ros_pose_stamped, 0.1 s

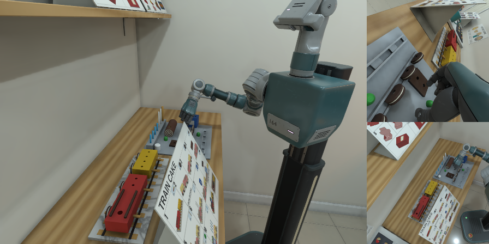R 221 -478 90, 29 -13 -95, 53 85 4, 31, tips 15 14 124, 15 78 125, 7 44 74, -10 41 66, -22 39 60. Base. Camera 707 475 615, -40 -81 -43, -90 43 3
pose: {position: {x: 0.2206, y: -0.4781, z: 0.0904}, orientation: {x: 0.277, y: 0.947, z: -0.024, w: 0.162}}
gripper: {position: 0.0315}
thumb: {thumb_x: 0.0152, thumb_y: 0.0144, thumb_z: 0.1245}
index: {index_x: 0.0146, index_y: 0.0783, index_z: 0.1254}
middle: {middle_x: 0.0065, middle_y: 0.0435, middle_z: 0.0738}
ring: {ring_x: -0.0098, ring_y: 0.0406, ring_z: 0.0658}
little: {little_x: -0.0216, little_y: 0.0392, little_z: 0.0596}
base: {forward: 0.0000, left: 0.0000, turn_left: 0.000}

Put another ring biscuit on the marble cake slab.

pose: {position: {x: 0.1719, y: -0.5068, z: 0.0792}, orientation: {x: 0.282, y: 0.942, z: -0.041, w: 0.176}}
gripper: {position: 0.0318}
thumb: {thumb_x: 0.0153, thumb_y: 0.0143, thumb_z: 0.1245}
index: {index_x: 0.0146, index_y: 0.0784, index_z: 0.1254}
middle: {middle_x: 0.0066, middle_y: 0.0437, middle_z: 0.0734}
ring: {ring_x: -0.0098, ring_y: 0.0406, ring_z: 0.0660}
little: {little_x: -0.0206, little_y: 0.0391, little_z: 0.0588}
